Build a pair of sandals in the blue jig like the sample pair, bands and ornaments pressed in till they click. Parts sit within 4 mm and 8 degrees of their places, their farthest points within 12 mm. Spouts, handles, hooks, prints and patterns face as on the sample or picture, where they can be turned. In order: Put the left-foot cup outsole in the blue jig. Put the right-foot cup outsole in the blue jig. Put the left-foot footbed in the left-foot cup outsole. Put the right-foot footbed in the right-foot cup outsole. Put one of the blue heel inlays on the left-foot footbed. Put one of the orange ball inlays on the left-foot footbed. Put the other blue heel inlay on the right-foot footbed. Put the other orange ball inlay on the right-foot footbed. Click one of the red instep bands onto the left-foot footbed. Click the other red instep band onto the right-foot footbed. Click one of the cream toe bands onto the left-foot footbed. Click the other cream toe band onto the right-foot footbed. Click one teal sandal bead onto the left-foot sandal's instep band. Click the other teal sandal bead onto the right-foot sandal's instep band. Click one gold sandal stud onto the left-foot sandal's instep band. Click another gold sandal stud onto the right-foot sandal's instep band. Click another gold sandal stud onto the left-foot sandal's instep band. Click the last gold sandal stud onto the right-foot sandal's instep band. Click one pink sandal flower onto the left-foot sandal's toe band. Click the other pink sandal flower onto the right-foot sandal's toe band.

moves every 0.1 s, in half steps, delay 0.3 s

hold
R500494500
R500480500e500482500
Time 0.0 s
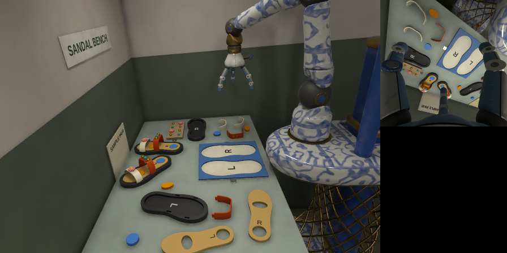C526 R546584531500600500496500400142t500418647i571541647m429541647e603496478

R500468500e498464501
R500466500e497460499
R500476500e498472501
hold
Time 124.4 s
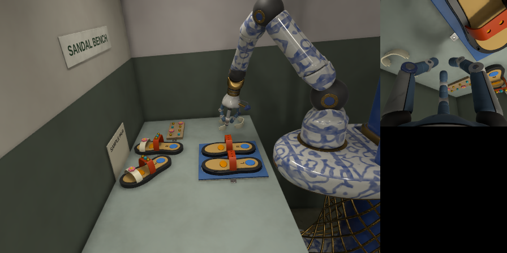C526 R536629534480597514404484475026t500479647i518510647m482510647e565506473

R510510604507520525500e534530574
R510512604507520525500e534534572
R508514602506520525500e534540570
R507518596506518525500
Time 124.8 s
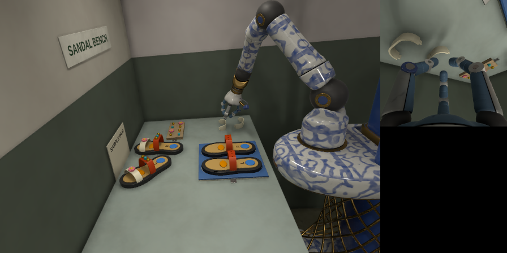C526 R538631557467592523406469488026t500479647i518510647m482510647e571511490

R504526576505514520500
R503530552502510514500
R500520526501504510500
R499508508
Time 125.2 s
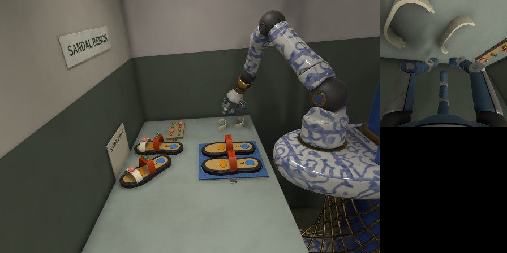C526 R540634576457585531411455499026t500479647i518510647m482510647e578520505

hold
R498500498
R498500500
hold
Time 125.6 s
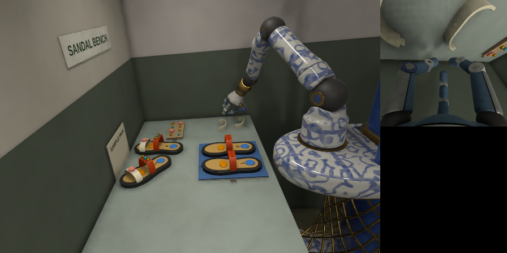C526 R540638584452581533414449502026t500479647i518510647m482510647e581525511

B502503500
B507510500
B511515500
B509513500
hold
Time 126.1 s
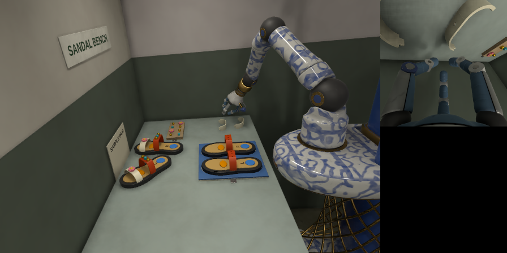C526 R540638584452581533414449502026t500479647i518510647m482510647e580525511

hold
hold
hold
hold
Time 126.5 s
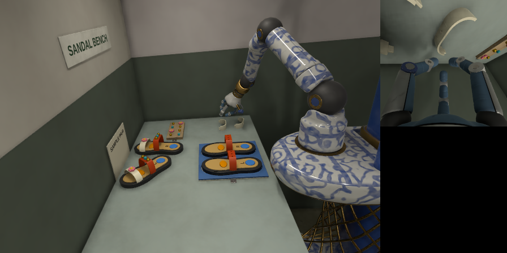C526 R536638578452581534414449502026t500479647i518510647m482510647e577525506

hold
R496510503
R494520503
R496528503
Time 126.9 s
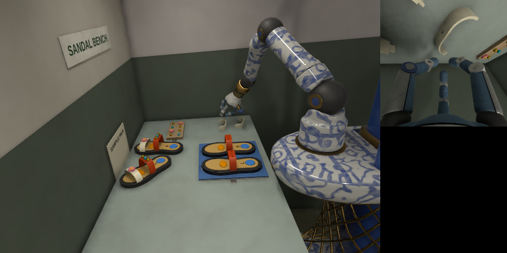C526 R536638579452581534414449502026t500479647i518510647m482510647e577525506

R500532500
R500532500
R500530500t500503500i497498500m503499500
R500522500t500504498i496498498m504498498
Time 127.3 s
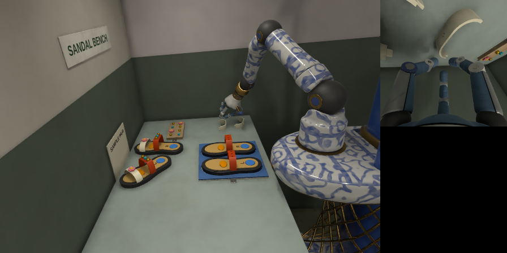C526 R536642579452581533414449502026t500479647i518510647m482510647e576528508

R500514500t500509496i490494495m511494495
Rt500502499i498499499m503498499
Rt500506498i493496497m507496497
Rt500509496i488493494m511493494
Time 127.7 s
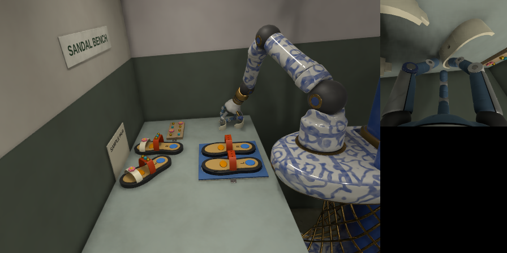C526 R536648579452581533414449502023t500481647i517510647m483510647e576532511

Rt500500502i501500502m500500502
Rt500496502i503502502m497503502
Rt500502499i495498498m504499498
Rt500509495i487493492m513493492
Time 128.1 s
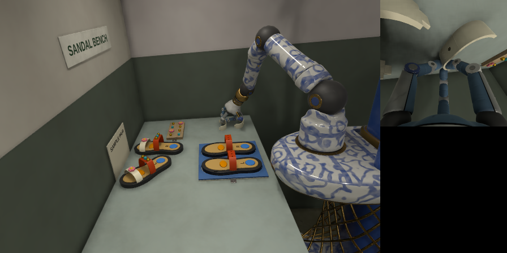C526 R536649579452581534414449502005t500489643i509505643m491505643e576533511

Rt500514493i483490489m517490489
Rm515492491
Rt500510495m514494492
Rm513495492
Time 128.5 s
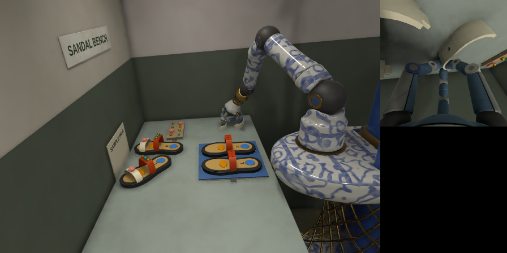C526 R536649579452581534414449502005t500489644i509505644m491504643e576533511

hold
R500496500
R500490500m514495492
R500470498
R499440494500500498500
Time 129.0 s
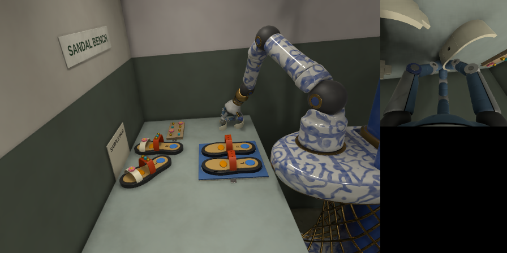C526 R536649579452581534414449502002t500490644i509505644m493503643e576533511

R495420478501500490500
R488416455501500478500m514496492
R481434434500500470500
R477458422499500464500
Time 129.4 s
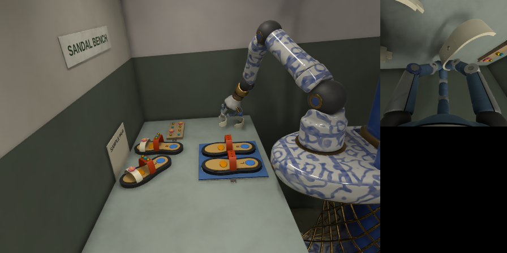C526 R536642579453581534414449502002t500490644i509505644m493503643e576528508

R477478418499500462500
R475490419501500460500
R475496419501500460500
R474498417501500460500i484492490
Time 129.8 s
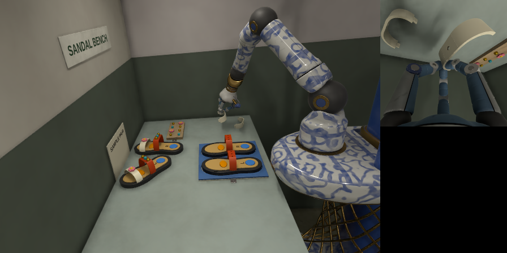C526 R533629566470589534406467501002t500491644i509505644m493503643e565516489

R476500416499500460500e413554379
R476500416498500458500e424562385
R474500417498500458500m514496492e441564397
R475500419499500460500
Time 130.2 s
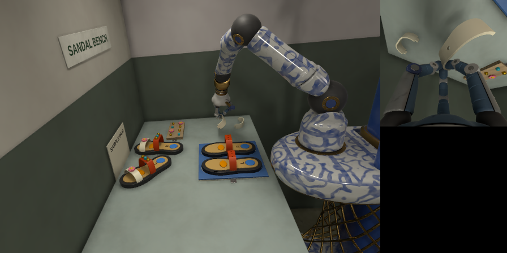C526 R528628546499594533400499501002t500491644i509505644m493503643e546518465

R477502418499500460500
R476502416499500460500
R476502416497502460500
R476504416497502460500e479562452
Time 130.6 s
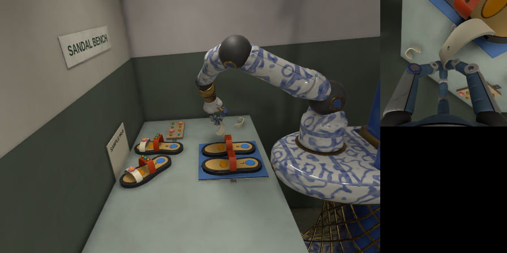C526 R524628528526591532404528500002t500491643i509505644m493503643e533531443

R477504418495500460500e480566460
R479504418495500460500m514497492e484560472
R479506418495502460500
R479510418495502460500t501508496i484491489
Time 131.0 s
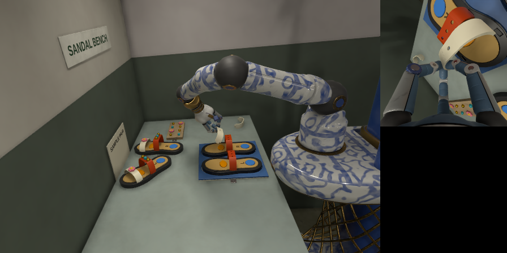C526 R520628512549582531414551500002t500491643i509505644m493503643e529543430

R479518418495502460500t501508496
R479532420493502463500
R483546436494504471500t501509495i483491489
R491558461495504480500t501509495
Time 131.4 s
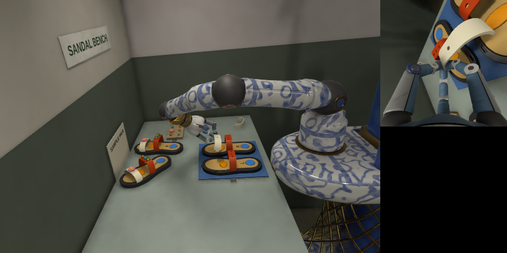C526 R516629492573563529435576498002t500491644i509505644m493504643e526555425

R498552482497502490500t501509495e494556513
R501528494t501508495
Rt501508495
Rt501508495m515497492
